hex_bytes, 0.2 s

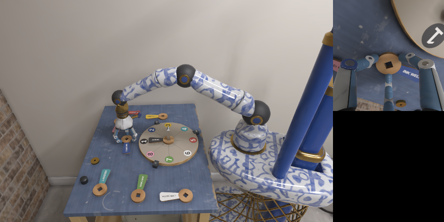R -229 770 844, 0 100 -1, 7 -1 -100, 51, tips 0 -33 146, 29 16 146, -30 17 146. Base. Camera 784, -1 58 82, 100 2 0

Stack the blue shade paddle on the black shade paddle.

80F807771800800800BF5800800800800800800800800800800800800
